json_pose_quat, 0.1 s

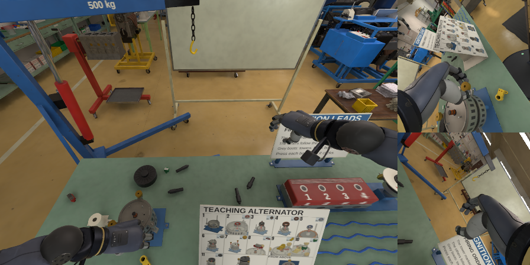R 500 -300 1204, 40 -7 -92, 80 51 31, 39, tips 15 20 124, 24 74 126, 6 74 126, -10 40 66, -21 39 60. L 232 183 996, 15 -2 -99, -14 99 -4, 19, tips 15 -29 124, 24 -63 125, 6 -63 125, -10 -42 56, -22 -42 51. Base. Camera 130 -2 1604, 70 -2 -72, -3 -100 0
{"right": {"position": [0.500, -0.300, 1.204], "rotation": [0.193, 0.489, 0.848, 0.071], "gripper": 0.039, "thumb": [0.015, 0.020, 0.124], "index": [0.024, 0.074, 0.126], "middle": [0.006, 0.074, 0.126], "ring": [-0.010, 0.040, 0.066], "little": [-0.021, 0.039, 0.060]}, "left": {"position": [0.232, 0.183, 0.996], "rotation": [0.075, -0.070, 0.995, -0.016], "gripper": 0.019, "thumb": [0.015, -0.029, 0.124], "index": [0.024, -0.063, 0.125], "middle": [0.006, -0.063, 0.125], "ring": [-0.010, -0.042, 0.056], "little": [-0.022, -0.042, 0.051]}, "base": [0.000, 0.000, 0.000]}

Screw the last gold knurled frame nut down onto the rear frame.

{"right": {"position": [0.501, -0.300, 1.203], "rotation": [0.192, 0.489, 0.848, 0.071], "thumb": [0.015, 0.019, 0.124], "index": [0.023, 0.074, 0.125], "middle": [0.006, 0.074, 0.125]}, "left": {"position": [0.273, 0.168, 1.014], "rotation": [0.028, -0.109, 0.994, -0.004], "gripper": 0.004, "thumb": [0.015, -0.045, 0.119], "index": [0.023, -0.054, 0.123], "middle": [0.006, -0.054, 0.121], "ring": [-0.011, -0.042, 0.056], "little": [-0.021, -0.041, 0.052]}}
